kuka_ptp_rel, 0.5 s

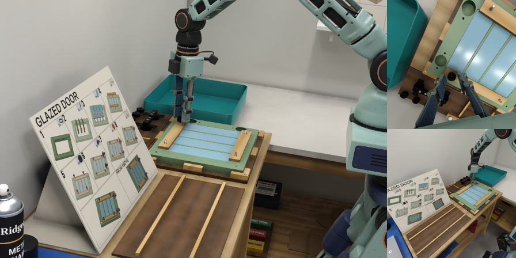R joints -2 49 -26 86 25 51 104, 576 -150 908, 0 0 -100, -70 72 -1, 34. Torso joints 394. Base. Camera 198 1592 1534, 18 -92 -35, -97 -22 9

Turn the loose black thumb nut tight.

PTP_REL {A1 9.72, A2 -2.52, A3 14.76, A4 0.51, A5 -14.00, A6 -2.72, A7 -54.83}
